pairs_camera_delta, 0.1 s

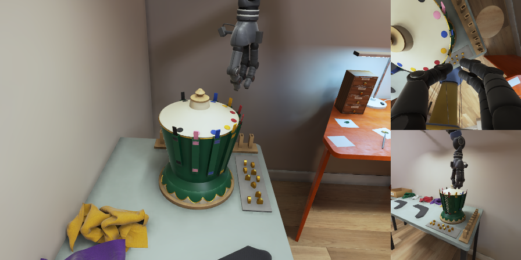R 139 -148 802, -2 88 48, 59 -37 71, 13, tips 0 -18 176, 15 17 178, -15 17 178. Base. Camera 619, 3 -85 -52

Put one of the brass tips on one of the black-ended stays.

position x=+43 y=+47 z=-1 rotation rx=+0.2 ry=+9.2 rz=+4.7 grip=+1 thumb thumb_x=+0 thumb_y=+0 thumb_z=+0 index index_x=+0 index_y=+0 index_z=+0 middle middle_x=+0 middle_y=+0 middle_z=+0 | base forward=+0 left=+0 turn_left=+0.0
